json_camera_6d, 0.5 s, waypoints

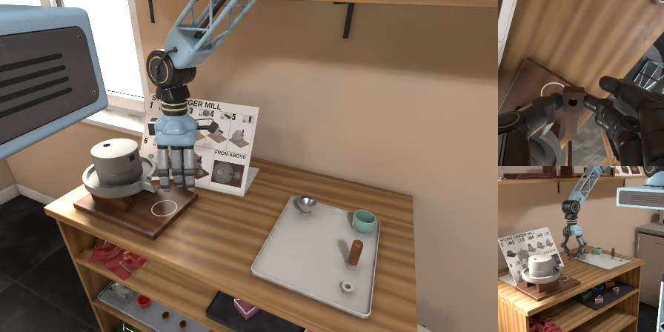R -183 30 775, -4 90 44, 12 44 -89, 26, tips 0 -37 176, 30 33 178, 0 12 179, -30 34 178. Camera 596, 2 -86 -51
{"arm": {"position": [-0.183, 0.030, 0.775], "rotation": [0.991, -0.020, 0.130, 0.125, 0.445, -0.887], "gripper": 0.026, "thumb": [0.000, -0.037, 0.176], "index": [0.030, 0.033, 0.178], "middle": [0.000, 0.012, 0.179], "ring": [-0.030, 0.034, 0.178]}}

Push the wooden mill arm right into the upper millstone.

{"arm": {"position": [-0.255, -0.005, 0.797], "rotation": [0.922, 0.244, -0.300, -0.378, 0.399, -0.836], "gripper": 0.011, "thumb": [0.000, -0.032, 0.176], "index": [0.030, 0.033, 0.178], "middle": [0.000, 0.004, 0.176], "ring": [-0.030, 0.033, 0.178]}}
